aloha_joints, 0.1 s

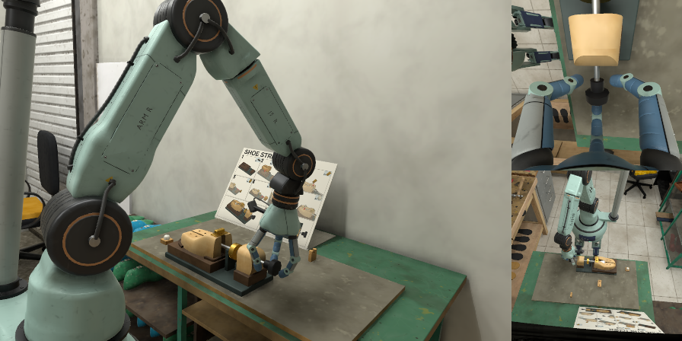R joints 15 15 120 10 44 8, 366 -78 85, -7 11 -99, 86 -50 -11, 47, tips 0 -31 147, 26 16 147, -28 16 146. Torso joints 283. Base. Camera -269 -555 465, 75 64 -20, 66 -75 5
[0.263, 0.260, 2.087, 0.176, 0.772, 0.135, 0.33, 0.000, -0.031, 0.147, 0.026, 0.016, 0.147, -0.028, 0.016, 0.146, 0.283, 0.000, 0.000, 0.000]

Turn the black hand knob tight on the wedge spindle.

[0.268, 0.260, 2.088, 0.188, 0.772, 0.119, 0.33, 0.000, -0.031, 0.147, 0.027, 0.016, 0.147, -0.027, 0.015, 0.146, 0.283, 0.000, 0.000, 0.000]
